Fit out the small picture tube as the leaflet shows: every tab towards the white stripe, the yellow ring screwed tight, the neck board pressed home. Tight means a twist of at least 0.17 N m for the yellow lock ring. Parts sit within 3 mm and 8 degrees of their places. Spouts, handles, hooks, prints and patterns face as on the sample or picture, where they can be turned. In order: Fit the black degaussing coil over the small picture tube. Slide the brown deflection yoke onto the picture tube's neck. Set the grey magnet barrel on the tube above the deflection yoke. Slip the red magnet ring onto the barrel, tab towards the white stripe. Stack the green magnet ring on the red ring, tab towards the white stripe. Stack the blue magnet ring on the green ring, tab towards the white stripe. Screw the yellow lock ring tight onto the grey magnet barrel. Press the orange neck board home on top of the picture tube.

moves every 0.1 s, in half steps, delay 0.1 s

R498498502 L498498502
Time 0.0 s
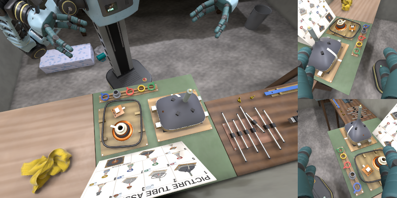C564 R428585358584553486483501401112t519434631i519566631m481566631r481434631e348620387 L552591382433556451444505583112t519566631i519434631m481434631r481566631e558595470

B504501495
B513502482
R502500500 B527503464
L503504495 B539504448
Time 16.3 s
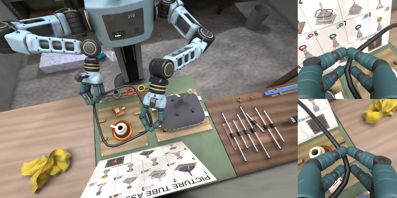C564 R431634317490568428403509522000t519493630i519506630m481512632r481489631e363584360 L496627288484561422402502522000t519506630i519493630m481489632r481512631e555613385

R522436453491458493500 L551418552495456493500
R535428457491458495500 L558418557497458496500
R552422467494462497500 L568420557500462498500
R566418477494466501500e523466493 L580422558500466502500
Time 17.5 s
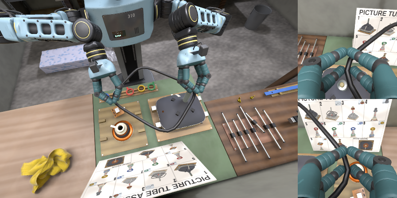C564 R465605305527563427405507470000t519493630i519506630m481512632r481489631e373573358 L535600312523560423404499470000t519506630i519493630m481489632r481512631e571601399

R623496501493476507500 L617520557506476511500
R623502499495474505500 L615524559508474511500
R618510492494470503500 L601530563510470513500
R609522483496464503500 L586536565510464511500
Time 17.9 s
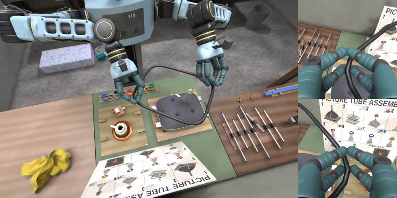C564 R484604305534562430409501458000t519493630i519506630m481511632r481489631e388570354 L554603321529563428409494458000t519506630i519493630m481489632r481512631e579604411

R589542474496458501500 L557550565512460511500
R570562466498456500500 L533568562511456509500
R557582460500454500500e520554471 L510586557511454509500
R549596457502454500500 L497598555511454509500
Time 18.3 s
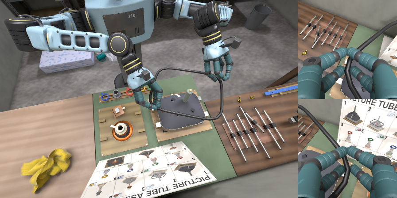C564 R499611301547562438420500439000t519493630i519506630m481512632r481489631e397574350 L564611331539569439420492440000t519506630i519493630m481489632r481512631e583605419

R547608457502452500500 L487606552512454511500
R543614458504454497500 L480614549512454513500
R539618460507454495500 L474618546510456513500t500499499
R535618463511458494500 L471620540510458511500
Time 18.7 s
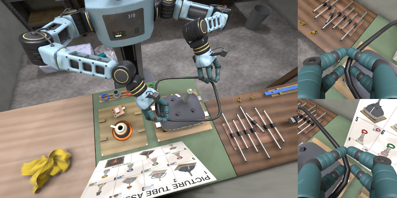C564 R507627294561564453438501422000t519493630i519506630m481512632r481489631e401584345 L563627339549574454438492422000t519506630i519493630m481489632r481512631e583610420

R528618470509466495500 L474618532510466513500
R519612479507476495500 L479612523510476513500
R511594488503486495500 L486594514508486513500i500503499
R503572495502492498500 L491570509506492511500t500498500
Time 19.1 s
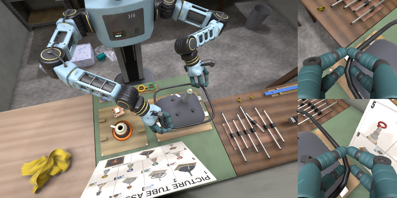C564 R513645290569564468453506412000t519493630i519506630m481511632r481489631e406599342 L559646344551579466453493412000t519506630i519493630m481489632r481512631e582616418

R498544500 L495542507
hold
L498508502t500498499
hold
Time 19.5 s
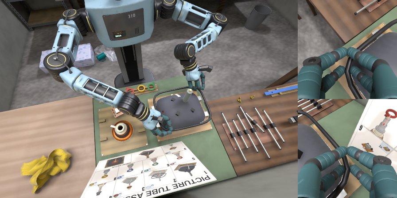C564 R513652289571564470455507411000t519493630i519506630m481511632r481488631e407605342 L559653345549582469455493411000t519506631i519493630m481489632r481512631e581619419

Lt500497499
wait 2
Lt500498499
R496498503 L496496501
R494498503
hold
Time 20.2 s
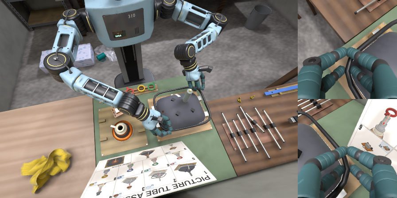C564 R513653289570564470455507411000t519493630i519506630m481511632r481488631e407605342 L559653345548582469455493411000t519506630i519493631m481489632r481512631e581619419

L496498501
hold
hold
hold
hold
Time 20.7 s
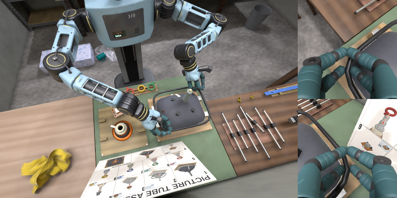C564 R513653289570564470455507411000t519493630i519506630m481511632r481488631e407605342 L558653344549582469455493411000t519506630i519493631m481489632r481512631e581619419

Le502488498
Le504476497
R498498502502500498500 L498498502498500502500
R498500502505500495500 L500500502495500505500
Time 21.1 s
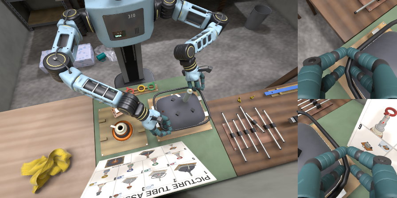C564 R513653289570564470455507411000t519493630i519506630m481511632r481488631e407605342 L558653344549582469455492411000t519506630i519493631m481489632r481512631e582617419

R496504501513500490500 L501504504489500510500
R496508499520502483500 L501508506480502517500
R496512499525502478500 L501512508475502522500
R496516499531502474500 L503516508469502526500
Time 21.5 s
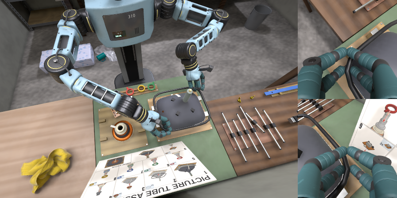C564 R512654289574562474456516412000t519493630i519506630m481511632r481488631e406608342 L559654345544582463456484412000t519506630i519493631m481489632r481512631e583616422

R494518499534504471500 L503516508466502529500
R494518497536504469500 L503518508464504529500
R492518497536504469500 L503518508464506529500t500499499
R494518497536506471500 L503518508464506529500
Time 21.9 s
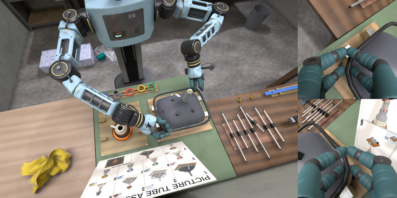C564 R512656289582554483458537417000t519493630i519506630m481511631r481490631e405616342 L559657345531580448459463417000t519506630i519493631m481490631r481512631e586614435

R494518497536506471500 L503518508464506529500
R494518497536506471500 L503518508464506529500
R494518497536506471500 L503518508464508529500
R494520497537508473500 L503518508463508527500
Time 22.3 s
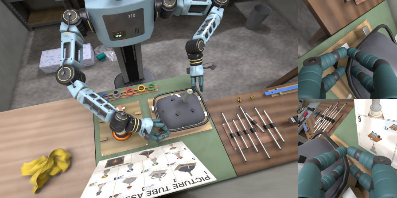C564 R512659288590542491465561429000t519493630i519506630m481509631r481490631e406627345 L560661345516571431465439429000t519506630i519493631m481491631r481512631e586610451

R494520497537508473500 L503518508463508527500r500495498
R494518497535508475500 L503518508465508525500t500497499
R494516499529506478500e516522512 L503516510471508522500e493492535
R494512497522506483500e514520510 L501514510476508517500e492508529
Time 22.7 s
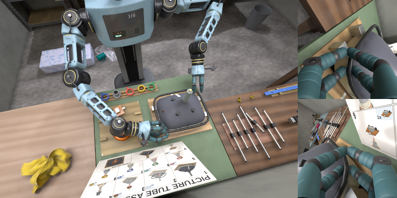C564 R511662288595532494471576442000t519493630i519506630m481508631r481489631e408632347 L560663346505559420471424442000t519506630i519493631m481492630r481513631e585607457

R492508497516504488500t500501500i500499499m500498499r500503498e509512509 L501510508484506512500t500499500i500502499m500502499r500495498e493518523
R486506498t500496501i500504500m500504500r500499499e501512506 L507508507t500505501i500497500m500496500r500499499
R481504494t500490501i500510501m500510501r500495500 L509506509t500511501i500490500m500490501r500503499
R479500491t500489501i500512501m500512501r500494500 L512502513t500512500i500489500m500488501r500504499
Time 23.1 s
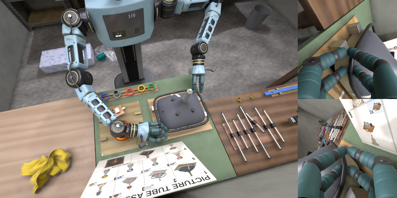C564 R511664287596526495475583450001t519491631i519508630m481508630r481485632e409635348 L561664346498552415475417450001t519508631i519492631m481492630r481516632e584608461

R483496490r500496499 L512498513t500509500r500503499
R491494495t500496500m500505500r500497500
R496492501i500502500 L502494502m500498500
R501492506m500501500 L497492496
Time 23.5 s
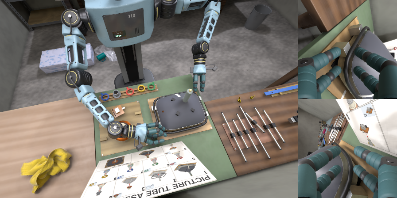C564 R509663286596526495475583450021t519481631i519519631m481519631r481481631e409635348 L562664348498552414475417450021t519519631i519482631m481481631r481519631e583608464

R503492508 L493492495
R503494510 L491494493
R503496510 L491496495
hold
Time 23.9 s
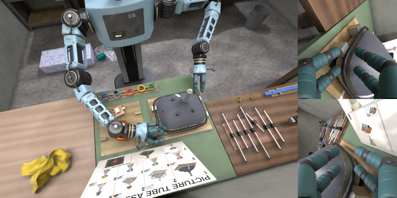C564 R509663287596526495475583450022t519481631i519519631m481520631r481481631e408635348 L562664347498552415475417450022t519519631i519481631m481481631r481519631e583608463

Rm500499500 L496498499
hold
hold
R493492495 L505490509
R486486488498500500500 L513480518500500498500
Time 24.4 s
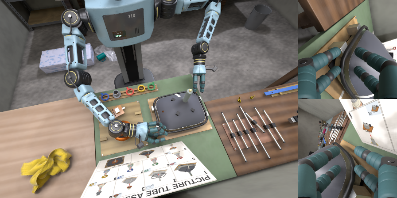C564 R510663287596526495475583450022t519481631i519519631m481520631r481481631e408635348 L561664347498552415475417450022t519519631i519481631m481481631r481519631e584608462

R478476485494496501500 L518458526499508492500
R470466486488492504500 L518440528500518484500
R465456493483486506500 L516422528499528476500
R463448497477482509500 L514414532498534470500
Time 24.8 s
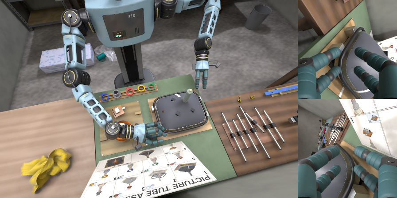C564 R506658285596527497475580446022t519481631i519519631m481519631r481481631e406632347 L564656351496552415466419452022t519519631i519481631m481481631r481519631e581605470

R462442503473478512500 L510416543497536466500e467442555
R460440505469476512500 L506426556497538464500e460442560
R459440508469474512500 L502442572497540464500e449462570
R457444510469474512500 L499454585497540464500
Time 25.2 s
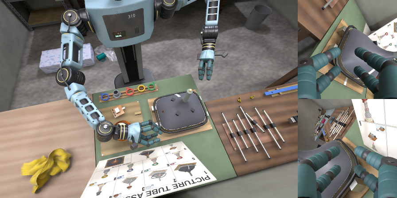C564 R501651285594533503477571433022t519481631i519519631m481519631r481481631e403628345 L566646357490553416446426460022t519519631i519481631m481481631r481519631e577598476

R455450510469474512500 L496464589495540466500
R451458511467474512500t500494500i500506500m500506500r500495500 L494466588495540466500
R447466513467474512500t500485500i500515500m500515500r500485500 L490462572496542468500
R443472512469474512500 L491456554498542468500
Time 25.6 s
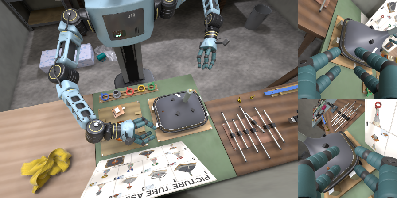C564 R494643287591540509483557420027t519478631i519521631m481521631r481478631e399622344 L566640370483554418426438474022t519519631i519481631m481481631r481519631e567597489

R441480514469474512500 L494448527500542468500
R437484515469474512500 L499440504499540466500
R436492517469474512500 L501430478499540466500
R434496517469474512500 L501422460497540466500
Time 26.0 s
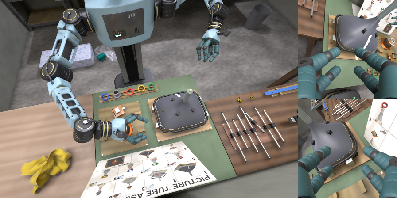C564 R485641289586548514491542409051t519466631i519533631m481533631r481466631e394619343 L566632375476557422413452492022t519519631i519481631m481481631r481519631e563602493

R432500517469474512500i500501500 L501416445497540466500
R432504517470474514500 L502414439497538466500
R434508517470474514500 L502416437497538466500
R436512517470474514500 L502422437497538466500
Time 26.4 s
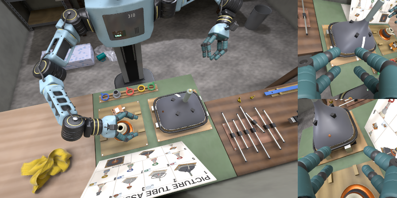C564 R475641291581557517502526403052t519466631i519534631m481534631r481466631e387617345 L566619367470562427406469512022t519519631i519481631m481481631r481519631e573603483

R438518517469474512500 L502432441497538466500
R442522516469474512500 L501446445497538466500
R448524515473476512500 L502466455495536466500
R457524514477480509500 L501484466496532470500
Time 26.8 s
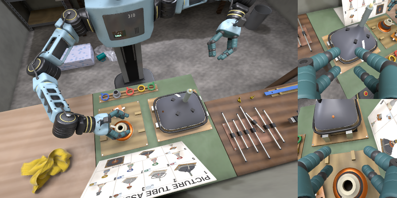C564 R464645294573566517515508402052t519466631i519534631m481534631r481466631e380616347 L567609356467567434407488535022t519519631i519481631m481481631r481519631e583602463

R467522511483484508500 L501502480497526476500
R477518509487488506500 L501514492498518482500
L500516498
L498510500499506494500
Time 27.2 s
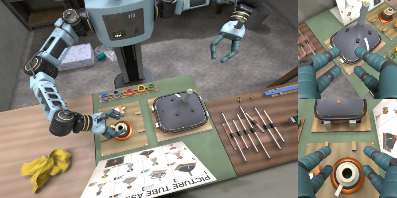C564 R460648295570570516522501402052t519466631i519534631m481534631r481466631e377616348 L567610354467570437411498545022t519519631i519481631m481481631r481519631e584603459

R496502503498498500500
hold
hold
hold
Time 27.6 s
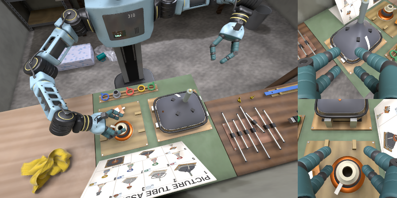C564 R460648295569570516523500403052t519466631i519534631m481534631r481466631e377616348 L567611354467570437412500547022t519519631i519481631m481481631r481519631e585603459

R498498502
hold
R498504502
R498518502
R498534502
R498550502
R500556502
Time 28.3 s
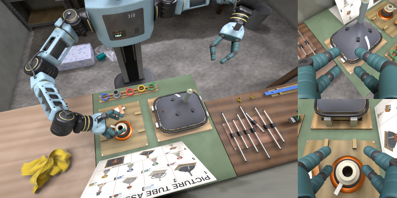C564 R460650295569570516523500403052t519466631i519534631m481534631r481466631e377617348 L567611354467570437412500547022t519519631i519481631m481481631r481519631e585603459

R500552502
R498542502t500512500i500488500m500488500r500512500
R498530502
R498518502t500512500i500488500m500488500r500512500
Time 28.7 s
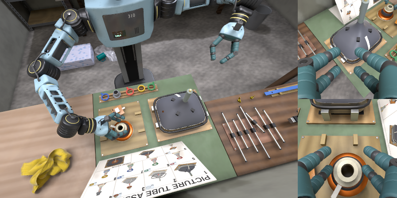C564 R460658295569570517523500403048t519468631i519532631m481532631r481467631e377620349 L567611354467570437412500547022t519519631i519481631m481481631r481519631e585603459

Rt500502500i500494500m500497500
Rt500501499i500497499m500494498r500506498
Rt500504498i500493497m500487496r500512496
Rt500508497i500488495m500482494r500517494
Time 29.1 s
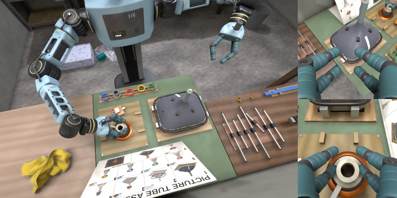C564 R460660295569570516523500403028t519478631i519521631m481527632r481475632e377621349 L567611354467570437412500547022t519519631i519481631m481481631r481519631e585603459

hold
hold
hold
R498486502500504500500i500499500
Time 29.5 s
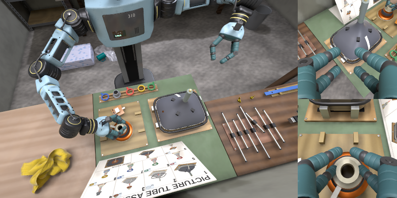C564 R460661295569570516523500403009t519485628i519511627m481525631r481475631e377621349 L567611354467570437412500547022t519519631i519481631m481481631r481519631e585603458

R498468502500508500500e486478502
R498436502500514500500e478466503
R498404502500520500500e473458506
R503378506500526500500 L499498504
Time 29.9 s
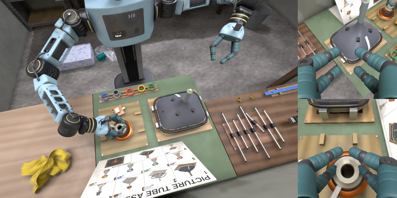C564 R460657295570570514520500402008t519486628i519510627m481525631r481475631e376619349 L567611353467570437412500547022t519519631i519481631m481481631r481519631e585603458

R509362509500532500500
R526358513500536500500
R545360518500536500500
R568370525500536498500
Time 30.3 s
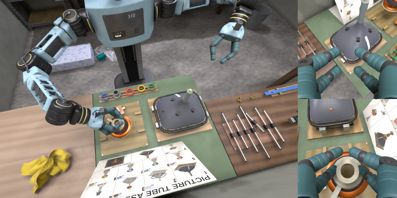C564 R461638296571571503504500400008t519486628i519510627m481525631r481475631e371612350 L567611354467570437412500547022t519519631i519481631m481481631r481519631e585603459

R587380531500536498500
R597390533500536498500
R604394536500536500500
R606396536500534500500
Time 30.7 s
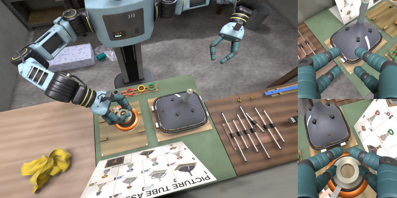C564 R473619299570571489485500401008t519486628i519510627m481525631r481475631e376603348 L567611354467570437412500547022t519519631i519481631m481481631r481519631e585603458

R608396536500534498500
R608398536500536498500e592420492
R610402538498536498500
R612406539498536498500
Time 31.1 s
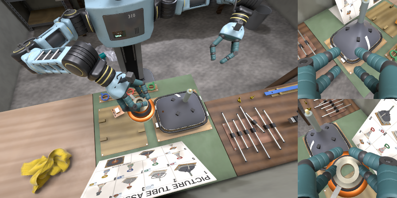C564 R490604304567571477467500406008t519486628i519510627m481525631r481475631e388593345 L567611354467570437412500547022t519519631i519481631m481481631r481519631e585603458

R616416539498536498500
R624430540500538498500
R631448543500538500500
R635472544500538498500
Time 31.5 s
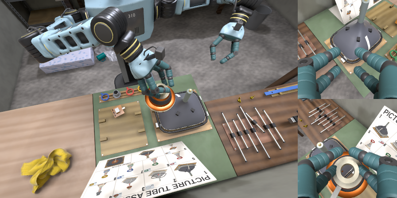C564 R509590309561571464449500414008t519486628i519510627m481525631r481475631e406580346 L567611354467570437412500547022t519519631i519481631m481481631r481519631e584602459

R631496543498536498500
R610524536498530498500
R580544527498522498500
R547562518
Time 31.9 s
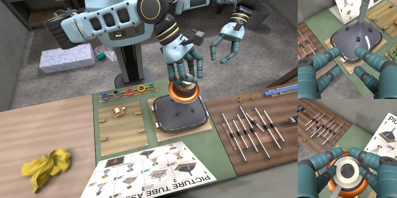C564 R529588314553571453434500425008t519486628i519510627m481525631r481475631e429574354 L567611354467570437412500547022t519519631i519481631m481481631r481519631e584602459

R521574509
R505572505500502500500
R498560502
R496538503
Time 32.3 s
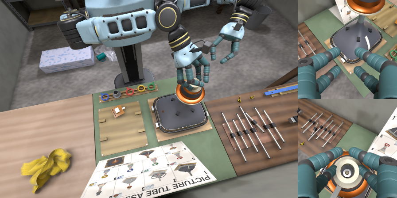C564 R536599316551570450430500429008t519486628i519510627m481525631r481475631e434577355 L567611354467570437412500547022t519519631i519481631m481481631r481519631e585602458

hold
R496506503
hold
hold
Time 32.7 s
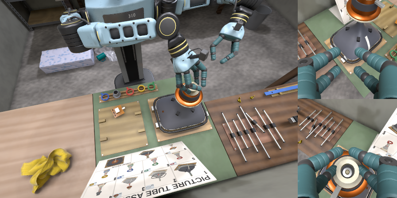C564 R536604316550571450430500429008t519486628i519510627m481525631r481475631e433579354 L567611354467570437412500547022t519519631i519481631m481481631r481519631e584602459

hold
hold
hold
hold
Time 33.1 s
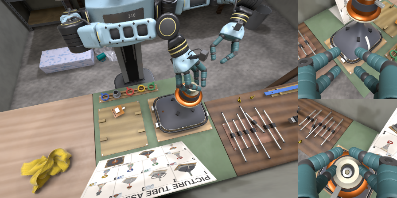C564 R536604316550571450430500429008t519486628i519510627m481525631r481475631e433579354 L567611354467570437412500547022t519519631i519481631m481481631r481519631e584602459

hold
hold
hold
hold
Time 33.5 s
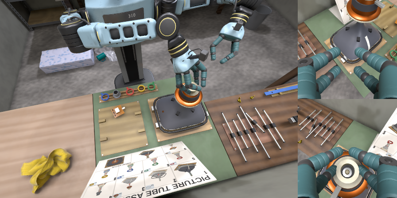C564 R536604316550571450430500429008t519486628i519510627m481525631r481475631e433579354 L567611354467570437412500547022t519519631i519481631m481481631r481519631e584602459

hold
hold
hold
hold
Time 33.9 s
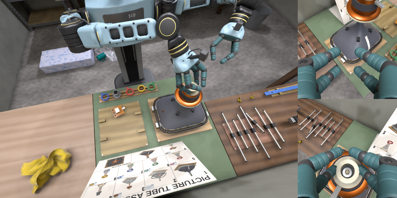C564 R536604316550571450430500429008t519486628i519510627m481525631r481475631e433579354 L567611354467570437412500547022t519519631i519481631m481481631r481519631e584602459

hold
hold
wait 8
R497508505
R499522504
